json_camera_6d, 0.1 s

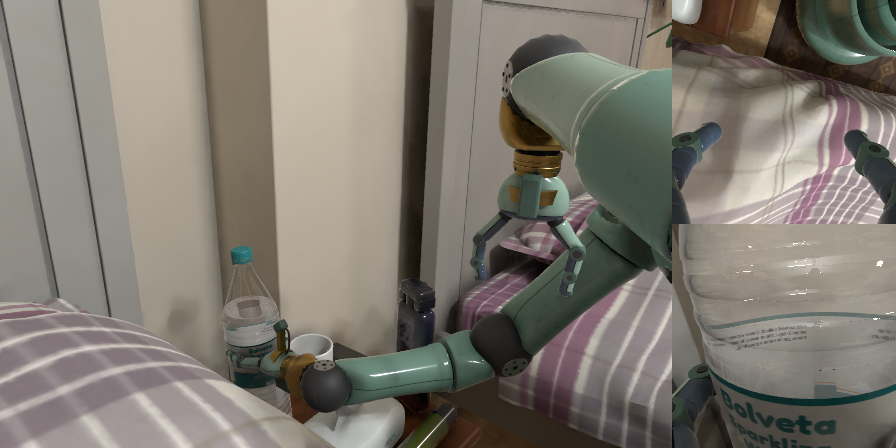R -135 190 814, -70 -15 70, 71 -23 66, 78, tips 0 -33 98, 0 56 91. L 167 49 466, 0 95 33, 90 14 -41, 61, tips 0 36 96, 0 -36 97. Camera 605, 0 -95 -32
{"right": {"position": [-0.135, 0.190, 0.814], "rotation": [-0.062, -0.962, -0.265, 0.711, -0.229, 0.665], "gripper": 0.078, "thumb": [0.000, -0.033, 0.098], "index": [0.000, 0.056, 0.091]}, "left": {"position": [0.167, 0.049, 0.466], "rotation": [0.435, -0.294, 0.851, 0.900, 0.139, -0.412], "gripper": 0.061, "thumb": [0.000, 0.036, 0.096], "index": [0.000, -0.036, 0.097]}}

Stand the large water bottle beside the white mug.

{"right": {"position": [-0.130, 0.192, 0.811], "rotation": [-0.067, -0.962, -0.266, 0.710, -0.233, 0.664], "gripper": 0.063, "thumb": [0.000, 0.008, 0.084], "index": [0.000, -0.009, 0.089]}, "left": {"position": [0.167, 0.049, 0.466], "rotation": [0.435, -0.294, 0.851, 0.900, 0.139, -0.412], "gripper": 0.061, "thumb": [0.000, 0.035, 0.096], "index": [0.000, -0.036, 0.097]}}
